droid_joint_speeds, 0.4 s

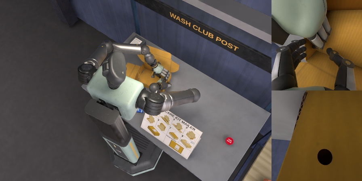R joints 54 32 -124 112 66 -85 -39, 470 -141 36, 69 -16 -71, 8 99 -14, 5, tips 0 -5 144, 23 18 140, 0 17 142, -23 17 145. L joints 65 18 -88 90 -56 -12 63, 481 -94 79, 1 -47 -88, -4 88 -47, 58, tips 0 38 145, 23 -38 147, 0 -38 147, -23 -38 147. Torso joints 818. Base. Camera -398 -545 1864, 34 30 -89, 48 -87 -11

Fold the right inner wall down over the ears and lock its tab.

[0.03, -0.02, -0.05, 0.00, 0.02, -0.02, 0.02, 1.00, 0.000, 0.000, 0.000, 0.000, 0.000, 0.000, 0.000, 0.000, 0.000, 0.000, 0.000, 0.000, 0.13, 0.17, 0.15, 0.35, -0.21, 0.03, 0.20, 0.64, 0.000, -0.007, 0.000, 0.000, 0.008, 0.000, 0.000, 0.007, -0.001, 0.000, 0.005, 0.000, 0.001, 0.000, 0.000, 0.000]
